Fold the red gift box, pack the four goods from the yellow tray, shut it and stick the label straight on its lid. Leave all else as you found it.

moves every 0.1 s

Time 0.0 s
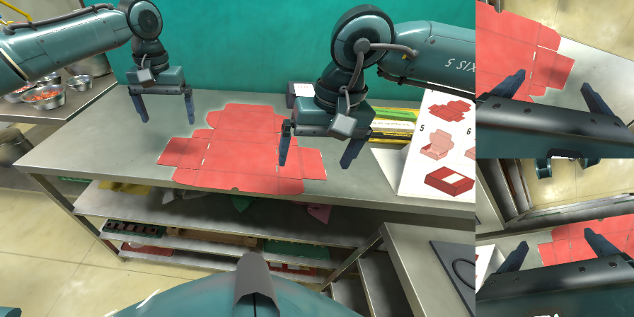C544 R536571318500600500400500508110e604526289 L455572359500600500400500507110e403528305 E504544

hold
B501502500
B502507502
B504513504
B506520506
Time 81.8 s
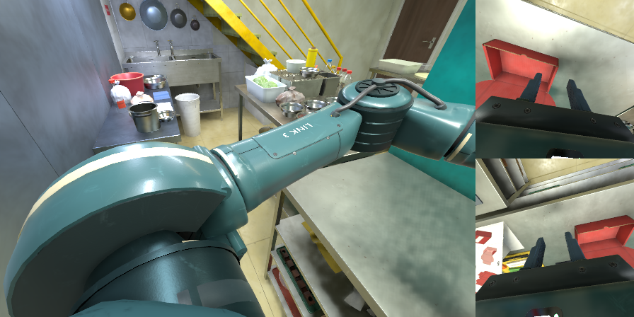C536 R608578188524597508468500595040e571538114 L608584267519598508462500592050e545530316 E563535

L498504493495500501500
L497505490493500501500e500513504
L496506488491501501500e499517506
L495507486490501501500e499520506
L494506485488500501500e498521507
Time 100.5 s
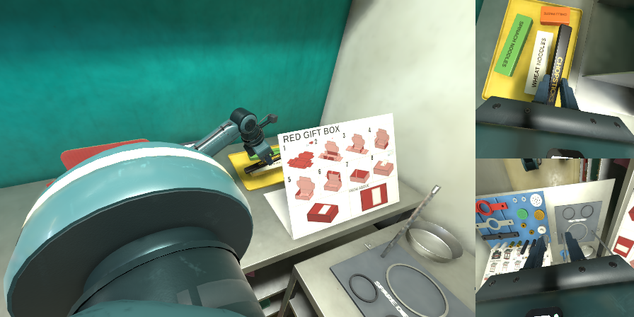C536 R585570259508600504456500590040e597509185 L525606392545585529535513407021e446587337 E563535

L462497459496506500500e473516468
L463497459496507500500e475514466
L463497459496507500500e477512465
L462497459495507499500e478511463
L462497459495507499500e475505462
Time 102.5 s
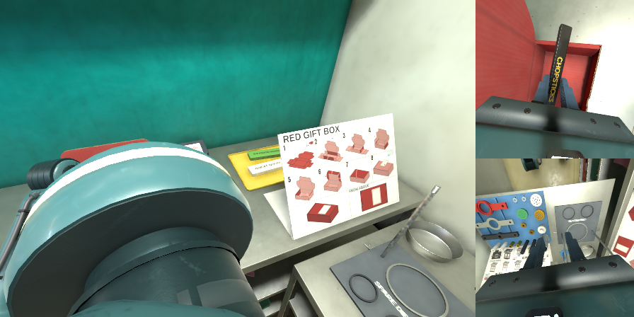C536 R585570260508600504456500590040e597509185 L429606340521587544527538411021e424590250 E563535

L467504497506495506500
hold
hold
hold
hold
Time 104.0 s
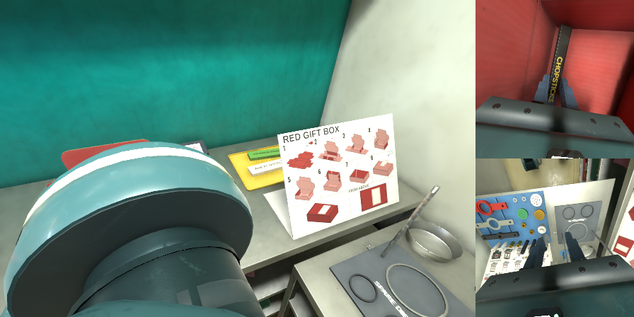C536 R585570260508600504456500590040e597509185 L422626348517586549529543414021e429595250 E563535

hold
hold
hold
L500502499499500500510
L500502499499500500509
L500500499
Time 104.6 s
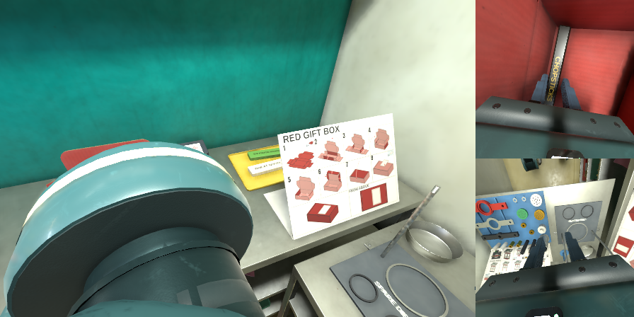C536 R585570259508600504456500590040e597509185 L422626348516586549529543414029e429595250 E563535

L500499498
L501497498
L501492497
L503480492
L506470487500500499540
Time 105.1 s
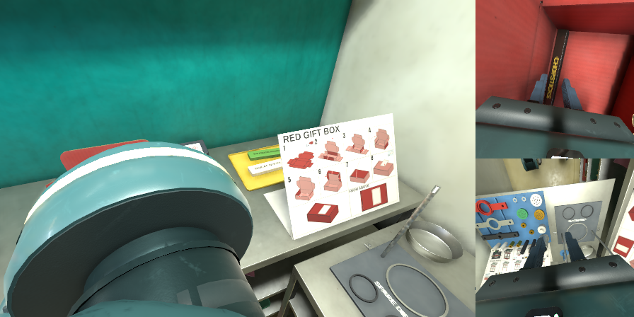C536 R585570259508600504456500590040e597509185 L423621346517586548529542414030e428593249 E563535

L515463486499499496540e499497497
L526462488497499493538e500504505
L539472497495498488500e497507515
L548483506494498483500
L552490512494498481500
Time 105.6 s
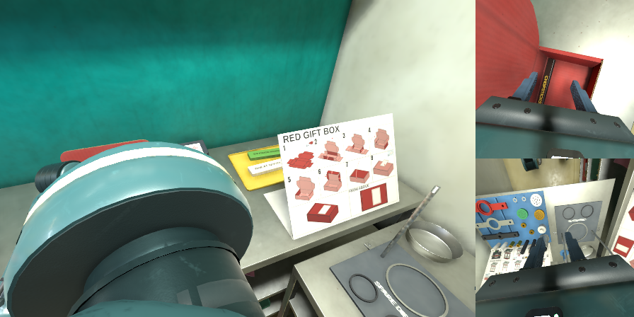C536 R585570260508600504456500590040e597509185 L438606343529585543538531413070e426594253 E563535

L552491513494498481500
L552491513493497481500e497509525
L551492513494497482500
L552496516496499487500
L551501520498502494500
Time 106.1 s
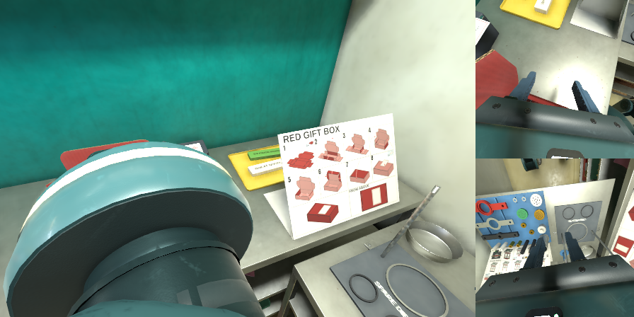C536 R585570260508600504456500590040e598509185 L466602350553577536548508413072e427600267 E563535

L545507523502505504500
L537512524506507511500e505508539
L531515524507508515500e506506539
L528515524507508517500
L528515524508508518500
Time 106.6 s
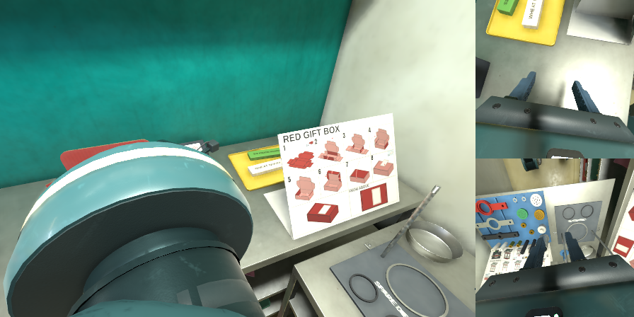C536 R585570259508600504456500590040e597509185 L486608362543583537534523409072e429603288 E563535

L528515525507508517500
L532514530505506514500
L536512536502504510500
L537507540496501504500e526491557
L537502542492497499500e531489554
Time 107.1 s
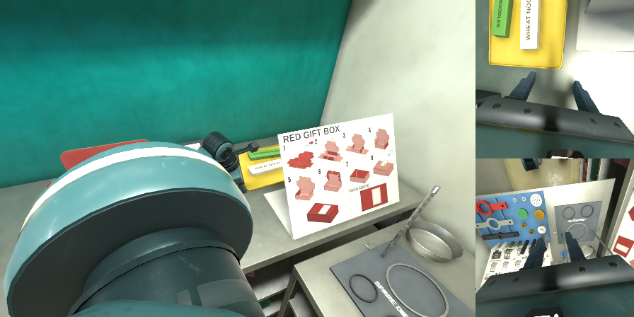C536 R585570259508600504456500590040e597509185 L504615379528588537519533408072e437600315 E563535

L537499543490495495500e535488548
L537499543489494493500e538487542
L537499543488494493500e540485539
L537499543488495493500
L537498543489495492500
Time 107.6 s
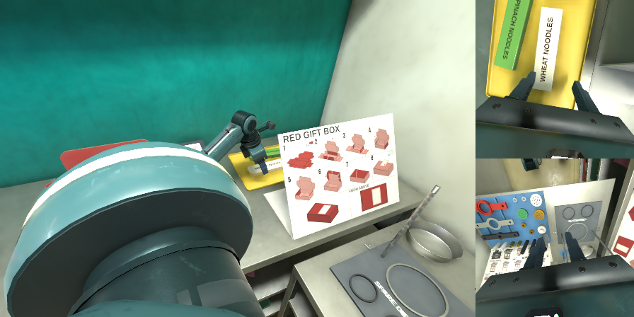C536 R585570259508600504456500590040e597509185 L524615402533592522531511406072e458592338 E563535

L535498540490494493500
L523498525494496495500
hold
L502500500
hold
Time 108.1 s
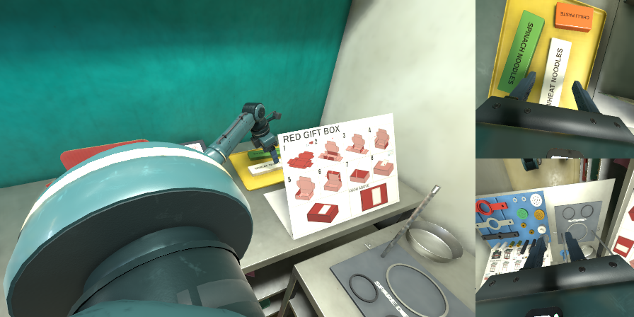C536 R585570260508600504456500590040e598509185 L533615413538591515536500407072e471586345 E563535

hold
hold
hold
L501511500
L502522500
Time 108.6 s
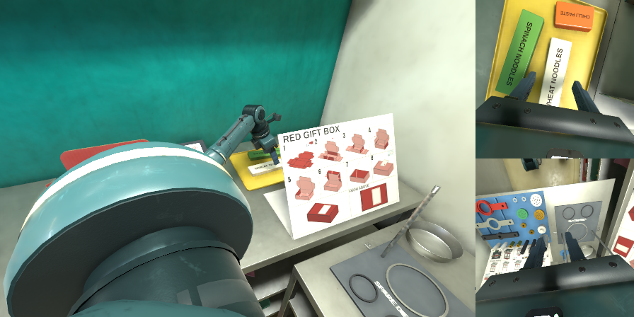C536 R585570260508600504456500590040e597509185 L534618413538591515536500407072e471586345 E563535

L501524500
L500519500
L500516500
L500515500
L500509500
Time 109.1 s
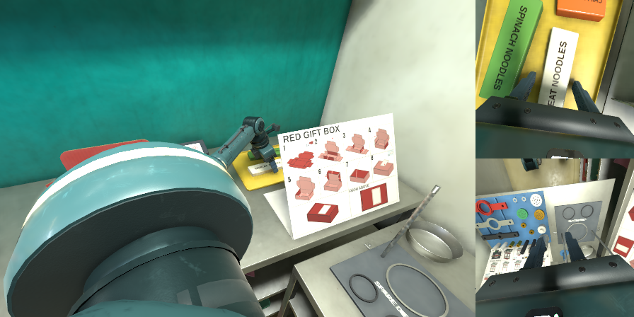C536 R585570259508600504456500590040e597509185 L534627412538591515536500407072e472590343 E563535

L500503500
hold
L500500500500500500483
hold
hold
hold
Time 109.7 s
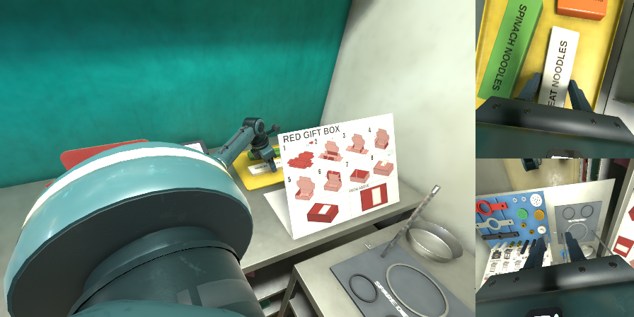C536 R585570259508600504456500590040e597509185 L534627413538591515536500407055e472590343 E563535

L500500500500500500488
hold
hold
hold
L500500500500500500492
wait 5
L500487500
L499475498
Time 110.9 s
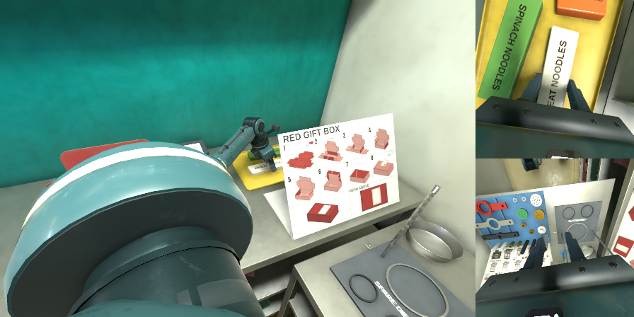C536 R585570259508600504456500590040e597509185 L534626412538591515536500407049e472589343 E563535

L490468489504500502500
L479472477507501505500e467502493
L470482467510501507500
L465492461512502508500
L463497458511503508500
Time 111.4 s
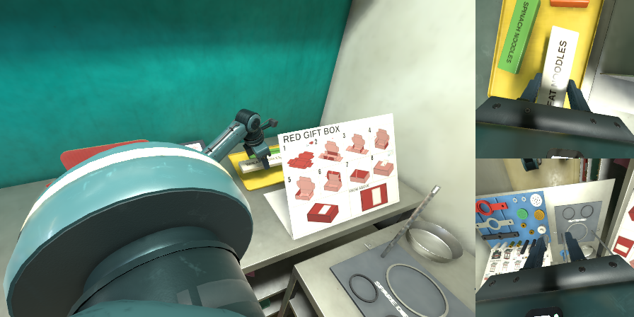C536 R585570259508600504456500590040e598509185 L524614402531591526535514407049e455592337 E563535

L463496458509504507500
L464493458505506504500
L464489458500509502500
L465487457497511500500e471504468
L465486457496512498500e474503467
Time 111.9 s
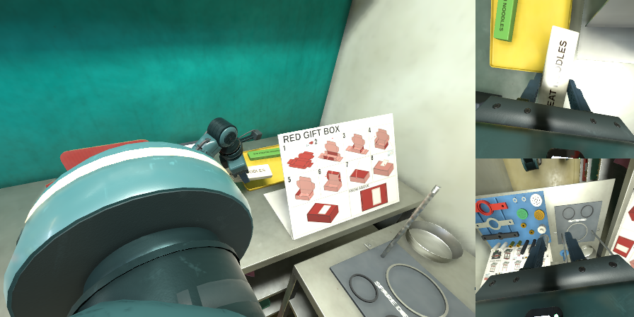C536 R585570259508600504456500590040e597509185 L503609377529591531521525405049e437597319 E563535

L465485457495512498500e476502466
L465485458495512498500e470492467
L465486458495512498500e460479466
L464487459495511498500e459473462
L460490463495507498500e471482455
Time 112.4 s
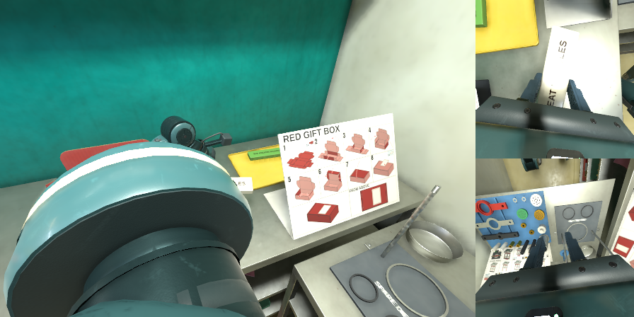C536 R585570259508600504456500590040e598509185 L485602355538591516501517401049e419591301 E563535

L454494468495501498500e484493450
L450501476495496498500
L447506482495492498500
L445508485495489498500
L445508485495488499500
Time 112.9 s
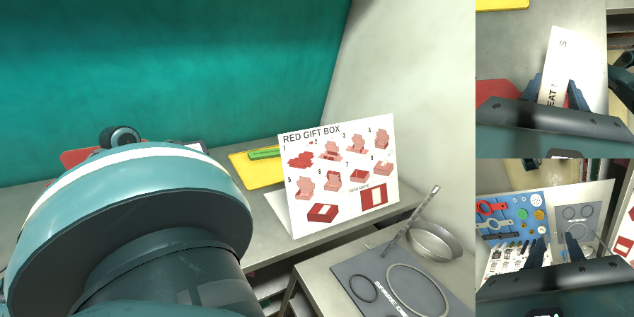C536 R585570259508600504456500590040e597509185 L458602343540591512509508401049e415589275 E563535

L445508485496488500500
L446508485496489499500
L445508485496488499500
L449508487496489499500
L468505491497493500500
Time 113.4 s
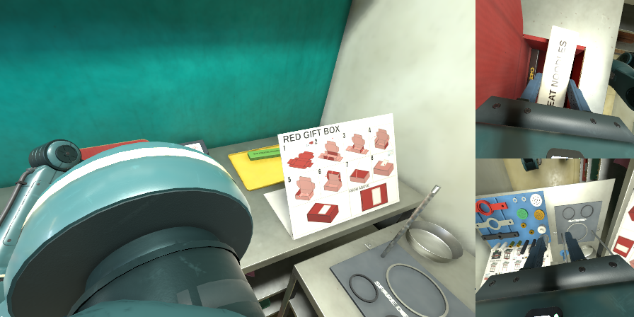C536 R585570260508600504456500590040e598509185 L430606336539591513530501405049e415585260 E563535

hold
L499500500
hold
hold
hold
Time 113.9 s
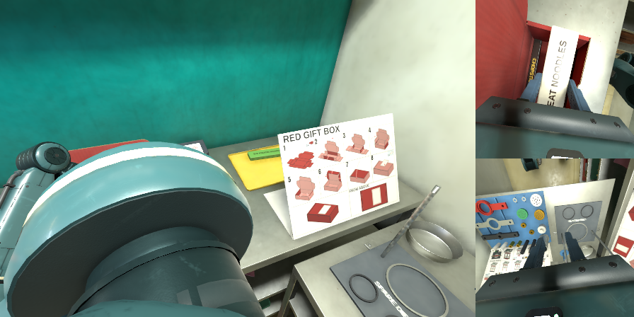C536 R585570259508600504456500590040e597509185 L427607335538591513532500405049e415584259 E563535

L500514500
L500528500
L501532499
L501528499
L500526499
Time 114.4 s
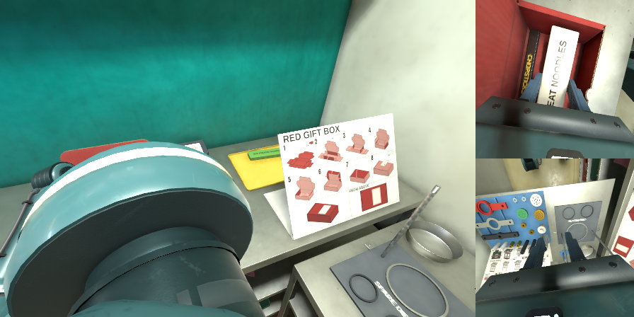C536 R585570259508600504456500590040e597509185 L427620335539591513532500405049e419589257 E563535

L500524500
L500518500
L500513500
L500507500
hold
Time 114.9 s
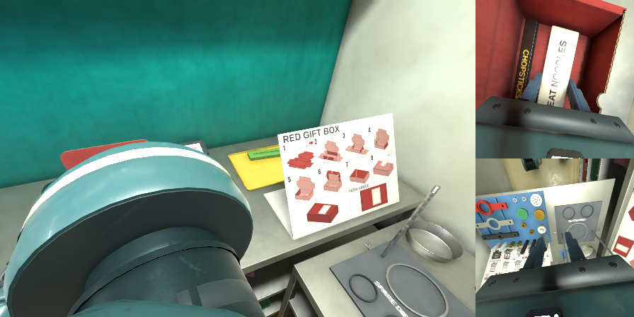C536 R585570260508600504456500590040e597509185 L427627335538591513532500405049e422591256 E563535

hold
L500501500500500500510
L500500500500500500508
hold
L500497500
L500494500
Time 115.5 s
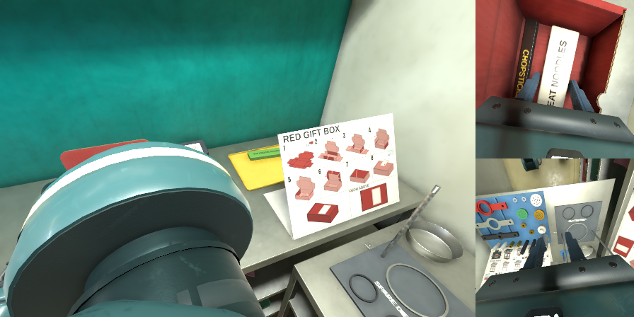C536 R585570259508600504456500590040e597509185 L427627335538591513532500405057e422591256 E563535

L500489500e499500502
L500477499
L503465499500500500515
L513460503501500499500
L526462508
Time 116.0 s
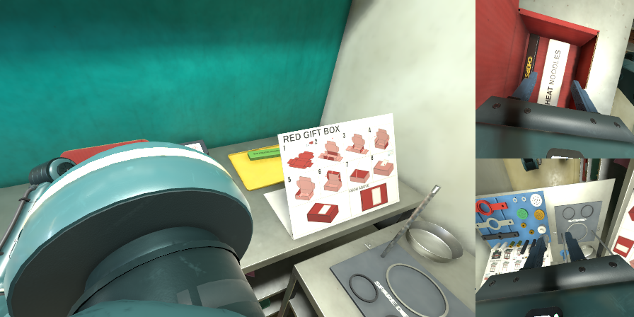C536 R585570260508600504456500590040e597509185 L429613335539591514532501405071e418588258 E563535

L539473514502500499500
L548485519503500498500
L553492521503500497500
L554493521503500498500
L554493521503500498500
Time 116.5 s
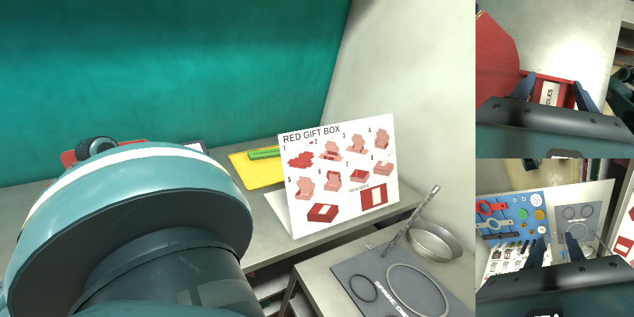C536 R585570259508600504456500590040e597509185 L454604344541589518532504406072e417591270 E563535

L553493521503500498500e506512539
L553492522504500498500
L552492522503500498500
L553492521503500497500
L553493521503500497500
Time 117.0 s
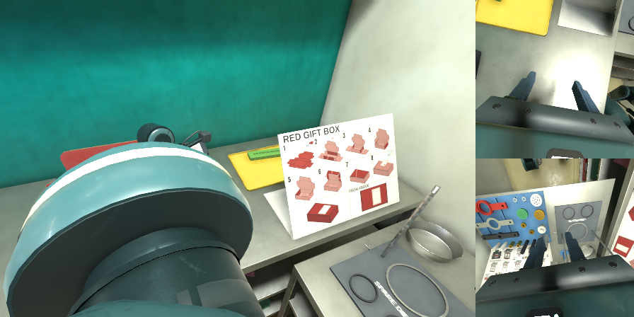C536 R585570259508600504456500590040e597509185 L482601355544587523533508406072e421596293 E563535

L553493522504500498500
L552494524504499498500
L548498528503499497500
L544503534502499496500e518494538
L538509541502499495500e517494532
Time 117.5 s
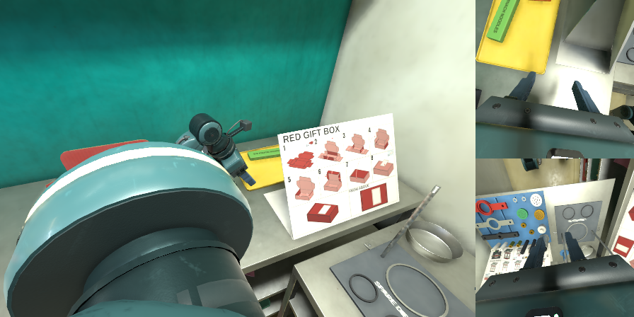C536 R585570259508600504456500590040e597509185 L509599369548583528534511407072e431594317 E563535

L533513545502498494500e518496526
L530515547502498494500
L529516547502498494500
L529517547502498494500
L530516547502498494500
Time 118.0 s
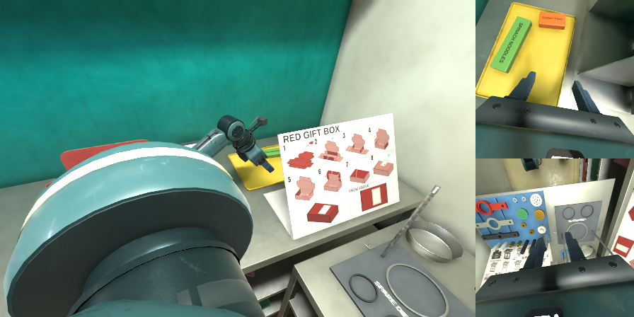C536 R585570259508600504456500590040e597509185 L526607393555577531538510408072e443592331 E563535

L530516547502498494500
L529516548502498494500
L527516548502499495500
L524514549502501497500
L511509547501505503500
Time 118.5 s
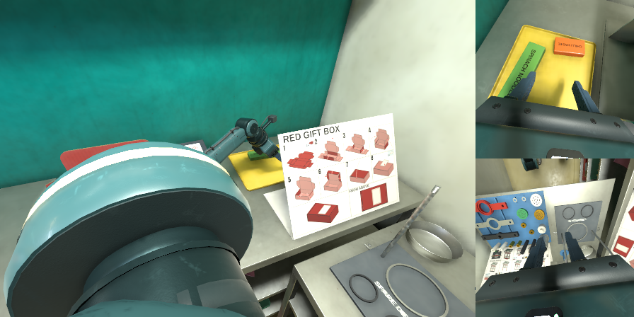C536 R585570259508600504456500590040e597509185 L541615418561572534541509409072e462589342 E563535

L496503545501508509500
L484497539501510513500
L480496531500511514500
L485497518500508510500
L494499506
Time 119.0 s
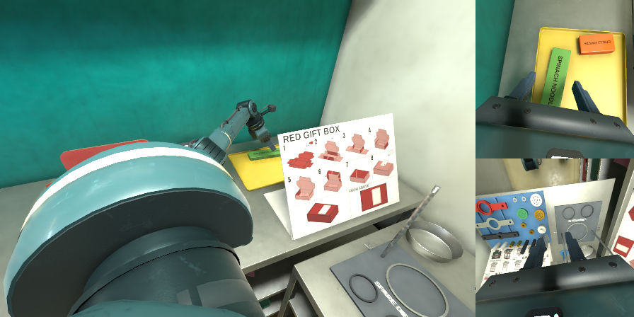C536 R585570259508600504456500590040e597509185 L535614436551582526523516404072e479572353 E563535

L499501501500501501500
hold
hold
hold
hold
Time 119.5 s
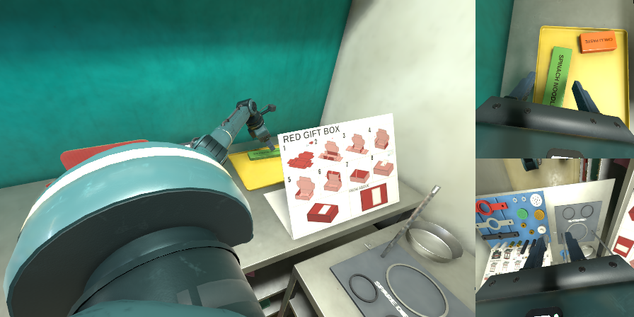C536 R585570260508600504456500590040e597509185 L535614437550583525522516404072e480571353 E563535

L500511499
L500521499500501500500
L500523499
L500518500
L499516500
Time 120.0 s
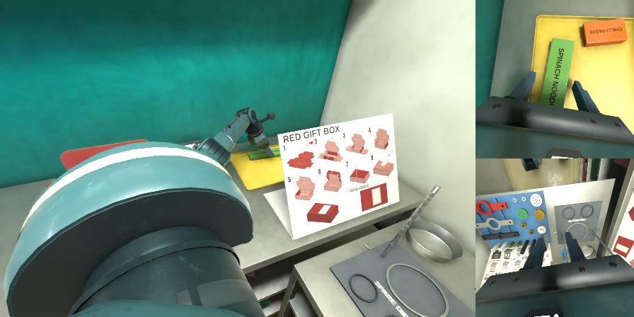C536 R585570260508600504456500590040e597509185 L535623436550583525521516404072e482573352 E563535

L500515500500500500483
L501510500
hold
hold
L499500500500500500488
